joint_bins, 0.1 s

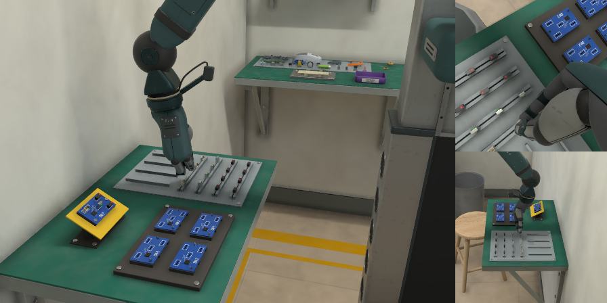R joints 81 66 76 46 -93, 106 -524 47, -61 -1 -80, 77 25 -59, 0, tips 15 38 125, 16 52 126, 6 44 71. Torso joints 755. Base. Camera 845 -250 427, -88 -23 -41, -25 97 0

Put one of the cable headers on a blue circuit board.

129 123 139 109 165 1 128 128 128 128 128 128 128 128 128 128 128 128 128
